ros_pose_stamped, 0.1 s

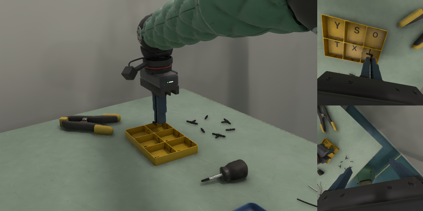R 734 -315 273, 0 0 -100, 0 -100 0, 110. L 788 -59 42, 0 0 -100, 52 -86 0, 5. Camera 737 729 382, 6 -93 -36, -100 -5 -4
right_pose: {position: {x: 0.7342, y: -0.3154, z: 0.2732}, orientation: {x: -1.000, y: 0.001, z: 0.001, w: 0.000}}
right_gripper: {position: 0.1100}
left_pose: {position: {x: 0.7876, y: -0.0589, z: 0.0419}, orientation: {x: -0.963, y: -0.269, z: 0.001, w: 0.001}}
left_gripper: {position: 0.0046}

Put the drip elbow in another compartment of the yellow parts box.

right_pose: {position: {x: 0.7342, y: -0.3151, z: 0.2732}, orientation: {x: -1.000, y: 0.000, z: 0.002, w: 0.001}}
left_pose: {position: {x: 0.7876, y: -0.0586, z: 0.0350}, orientation: {x: -0.963, y: -0.269, z: 0.001, w: 0.001}}
left_gripper: {position: 0.0060}
